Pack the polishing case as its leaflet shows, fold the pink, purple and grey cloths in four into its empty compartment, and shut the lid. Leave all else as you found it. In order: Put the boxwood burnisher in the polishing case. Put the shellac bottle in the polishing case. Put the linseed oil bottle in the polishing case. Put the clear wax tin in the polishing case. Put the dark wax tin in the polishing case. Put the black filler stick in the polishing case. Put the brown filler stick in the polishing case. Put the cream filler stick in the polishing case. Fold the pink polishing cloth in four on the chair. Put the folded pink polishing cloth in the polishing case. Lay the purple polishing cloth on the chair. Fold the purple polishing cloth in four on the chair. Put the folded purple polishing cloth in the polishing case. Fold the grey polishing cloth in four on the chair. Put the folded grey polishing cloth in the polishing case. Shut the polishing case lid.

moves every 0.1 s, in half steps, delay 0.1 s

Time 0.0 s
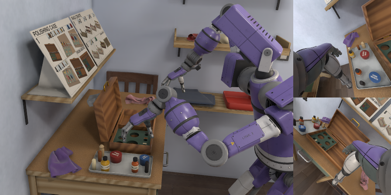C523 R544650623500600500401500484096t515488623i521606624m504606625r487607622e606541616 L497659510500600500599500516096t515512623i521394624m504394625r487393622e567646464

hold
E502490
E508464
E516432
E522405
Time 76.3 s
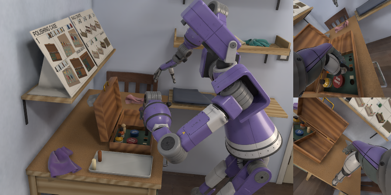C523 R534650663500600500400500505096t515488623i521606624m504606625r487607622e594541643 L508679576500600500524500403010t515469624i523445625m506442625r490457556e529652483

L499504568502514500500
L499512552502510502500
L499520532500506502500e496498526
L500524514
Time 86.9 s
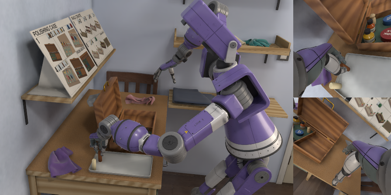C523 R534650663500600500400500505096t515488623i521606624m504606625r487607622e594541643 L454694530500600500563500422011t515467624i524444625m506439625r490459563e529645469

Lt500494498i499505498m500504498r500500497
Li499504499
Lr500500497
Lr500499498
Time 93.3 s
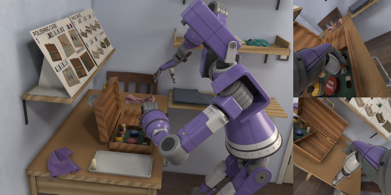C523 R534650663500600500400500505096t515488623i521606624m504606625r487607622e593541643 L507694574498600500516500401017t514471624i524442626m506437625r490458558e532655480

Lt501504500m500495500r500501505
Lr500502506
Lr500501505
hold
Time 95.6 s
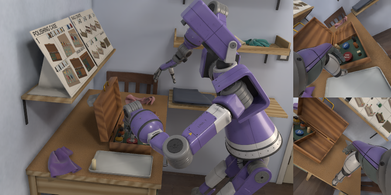C523 R534650663500600500400500505096t515488623i521606624m504606625r487607622e593541643 L486681541498600500516500401028t515475624i524432626m506432625r490460566e534642458

L449500441500492500500i500499500m500499500
L455500455500484500500
L461500463500474500500
L463502467500470500500
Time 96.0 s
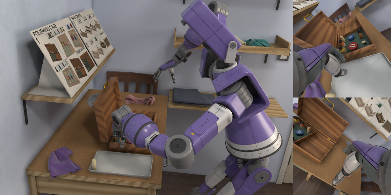C523 R534650663500600500400500505096t515488623i521606624m504606625r487607622e593541643 L476681529498600500525501403029t515475624i524431626m506431625r490460566e534641456

L461502471500472498500t500501500e498490494
L458502473500472498500
L456502473498472500500i500499500m500499500
L456500473500472500500
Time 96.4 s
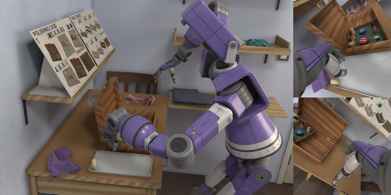C523 R534650663500600500400500505096t515488623i521606624m504606625r487607622e593541643 L467682523500600500545500411030t515476624i524431626m506431625r490460566e534639455

L456500473500470500500t500501500
L458502473500470500500
L458504475500472500500
L460506475500472500500
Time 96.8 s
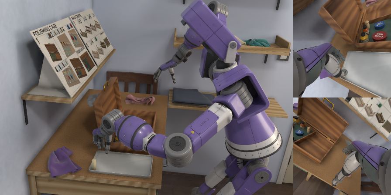C523 R534650663500600500400500505096t515488623i521606624m504606625r487607622e593541643 L457682517500600500564500423031t515476624i524430626m506430625r490460566e532639457

L462508477500472500500
L474514486500482502500
L486522492
L494528496
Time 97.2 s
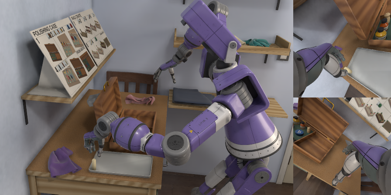C523 R534650663500600500400500505096t515488623i521606624m504606625r487607622e593541643 L450685514500600501576500434031t515476624i524430626m506430625r490460566e531639459

L498532498
L500532500
L500532500
L500522500
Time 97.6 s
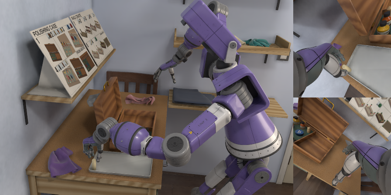C523 R534650663500600500400500505096t515488623i521606624m504606625r487607622e593541643 L450691513500600500575500434031t515476624i524430626m506430625r490460566e532642460

L500516500
L500506500
hold
hold
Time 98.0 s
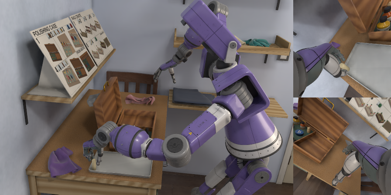C523 R534650663500600500400500505096t515488623i521606624m504606625r487607622e593541643 L450694513500600500575500434031t515476624i524430626m506430625r490460566e532643461

Lt500495500i500506500m500504500
hold
Lt500495500i500506500m500504500
Lt500496500i500506500m500504500
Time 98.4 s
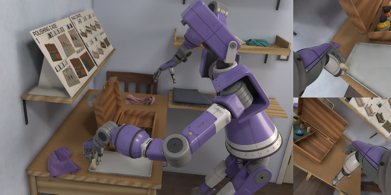C523 R534650663500600500400500505096t515488623i521606624m504606625r487607622e593541643 L450694513500600500575500434022t515472624i524436626m506434625r490460566e532643461

Lt500496500i500506500m500504500
Lt500496500i500507499m500504500
Lt500496500i500507499m500505500
Lt500496500i500506500m500505500
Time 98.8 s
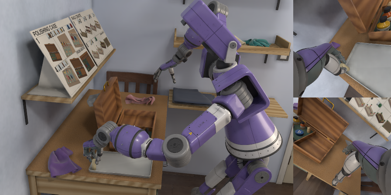C523 R534650663500600500400500505096t515488623i521606624m504606625r487607622e593541643 L450694513500600500575501434012t515468625i524444625m506439625r490460566e532643461

Lt500498500i499500500m501500500
Lt501493498i499501499m500501499r500500499
Lt501490497i499502498m500503498r500500497
hold
